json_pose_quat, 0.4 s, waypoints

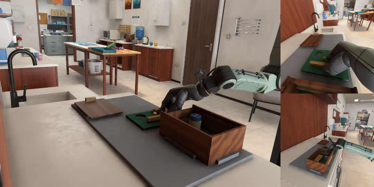R 645 76 50, 62 20 -76, 29 -96 -2, 1, tips 20 43 148, 22 70 150, 8 54 76, -14 51 67. Base. Camera 886 868 371, -16 -95 -28, -99 16 4
{"arm": {"position": [0.645, 0.076, 0.050], "rotation": [0.059, -0.929, -0.135, -0.340], "gripper": 0.001, "thumb": [0.020, 0.043, 0.148], "index": [0.022, 0.070, 0.150], "middle": [0.008, 0.054, 0.076], "ring": [-0.014, 0.051, 0.067]}, "base": [0.000, 0.000, 0.000]}

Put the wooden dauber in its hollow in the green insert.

{"arm": {"position": [0.645, 0.075, 0.043], "gripper": 0.000, "thumb": [0.022, 0.054, 0.144], "index": [0.023, 0.058, 0.146], "middle": [0.008, 0.053, 0.076], "ring": [-0.013, 0.050, 0.068]}}
